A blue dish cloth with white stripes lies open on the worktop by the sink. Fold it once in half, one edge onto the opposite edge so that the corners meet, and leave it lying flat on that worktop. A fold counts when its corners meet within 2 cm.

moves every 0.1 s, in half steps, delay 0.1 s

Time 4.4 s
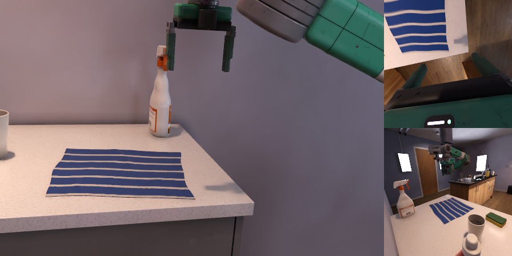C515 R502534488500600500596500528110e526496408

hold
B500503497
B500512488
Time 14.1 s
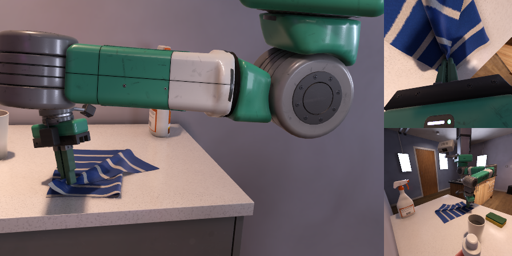C515 R439596474520597485590476464002e448525400

hold
R497502503500500500511
R493502504
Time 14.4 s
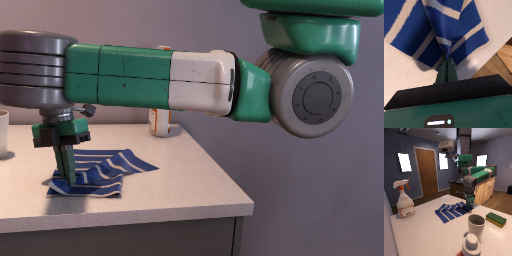C515 R438597474520597485590476464010e448525400

R482502507
R474500509e494496518
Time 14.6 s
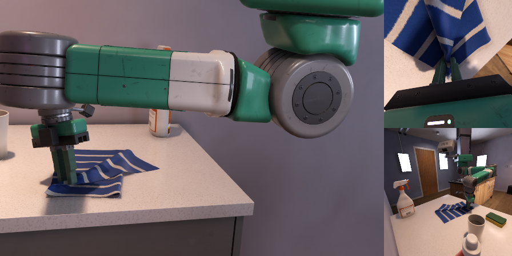C515 R437597475520597485590476464013e447526401

R471496512
R475488511
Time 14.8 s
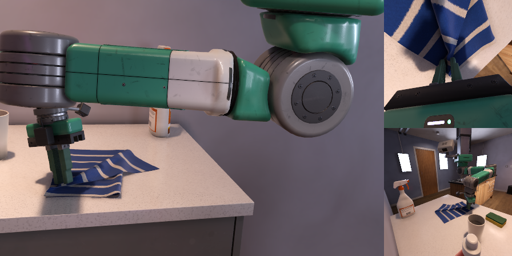C515 R434596476520597485590475464013e447525403

R491472518501496502500
R512454527502492506503
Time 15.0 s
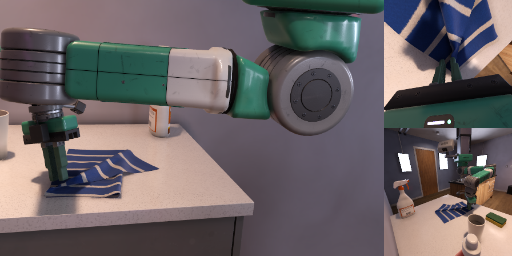C515 R433594477520597486590476465013e447524405

R538452539505490509500
R563458549505488509500e502468514
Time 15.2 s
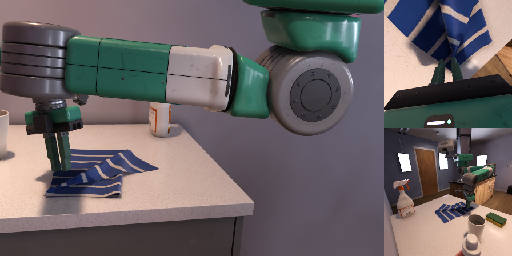C515 R436589481518598488592479468016e447521405

R579470556505488509500e501474526
R583480558505488509503e502476530
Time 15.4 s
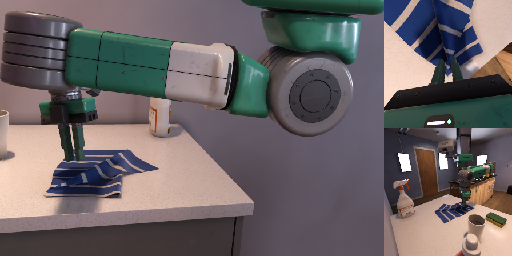C515 R444586487515598490594483471016e447518408

R585488557505488509500
R585494557505486509500
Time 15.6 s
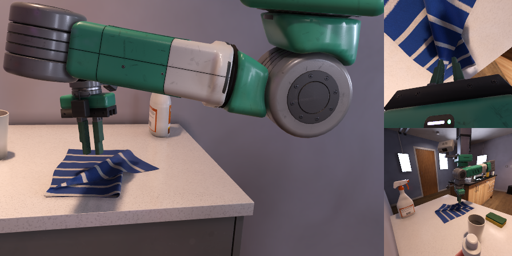C515 R452584493512599492596487475019e447516411

R586498555506486510500
R585502554506488510503
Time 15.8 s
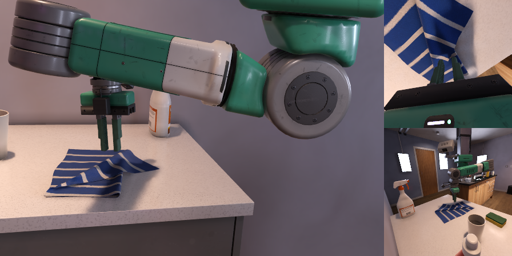C515 R461584498508600495598491480019e448516416

R586506553505488509500e506490560
R584512552506488508500e509490563
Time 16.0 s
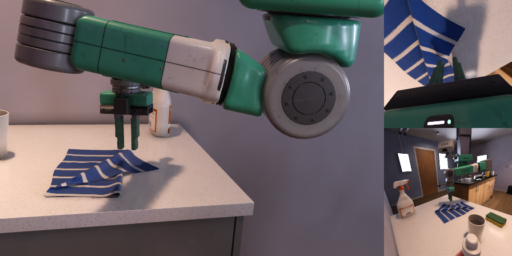C515 R470584504504600497599495484022e448515422

R571520544506488508500
R555524534505490506500
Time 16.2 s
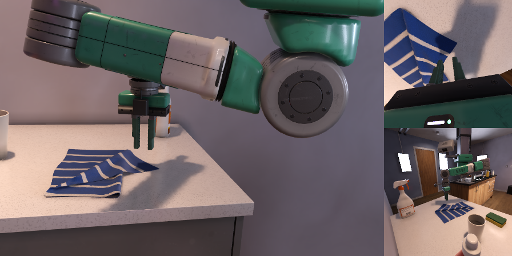C515 R478586509502600499599498488022e449514428

R532518520
hold
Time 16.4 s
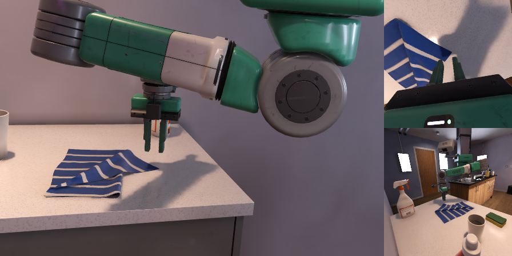C515 R482588511500600500600500491022e450515432

R500502500500500500500
hold
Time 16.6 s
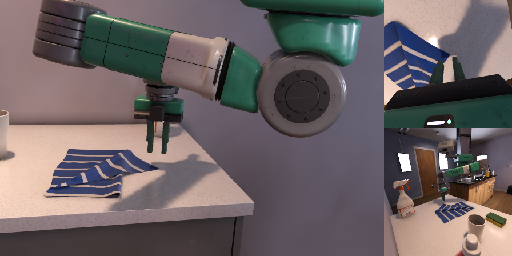C515 R482589511500600500600500491022e450515432

hold
R500524500
R500548500500502500500
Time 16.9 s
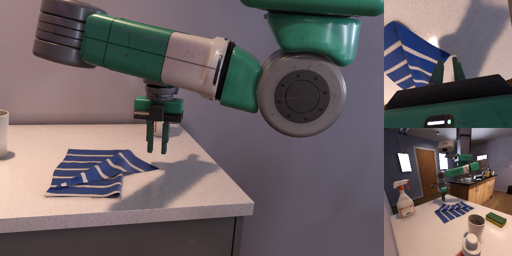C515 R482589511500600500600500491022e450516432

R500554500
R499542498e501516507
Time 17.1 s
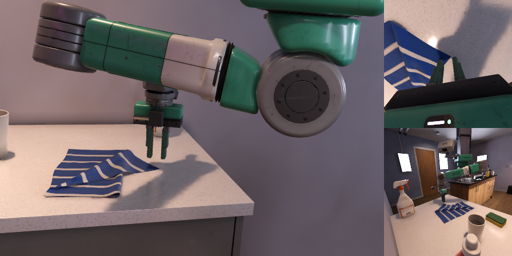C515 R482595511500600500599500490022e449520433

R500528500e500510503
R498516501500500500493e500508503
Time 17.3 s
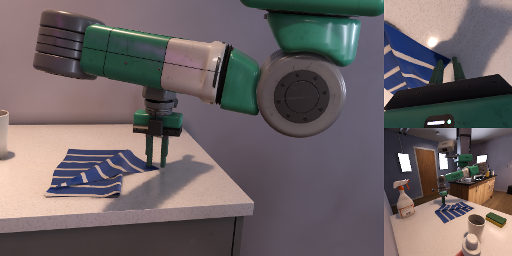C515 R482599511500600500599500490022e450520433

R497510500500500500500e499508498
R494510500500500500488e500504500
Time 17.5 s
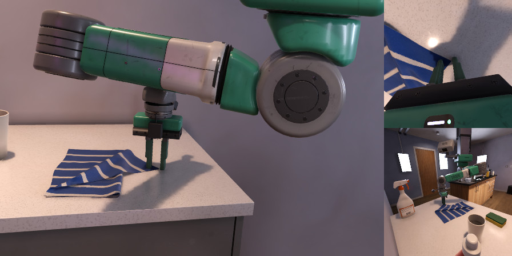C515 R481599512500600500599500490015e449520433

R493510498
R493510498499500498495
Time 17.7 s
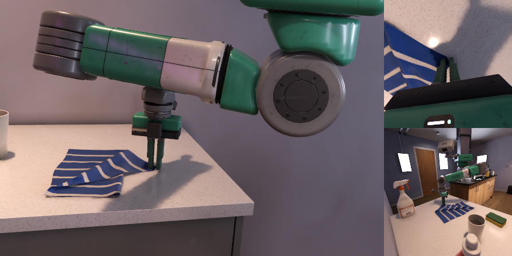C515 R481599512500600500599500490008e449520433

R490510501
R492510499500500500500
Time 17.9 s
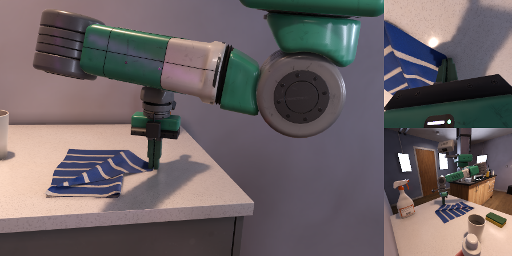C515 R480599512500600500599500490002e449520433

R493510498
hold
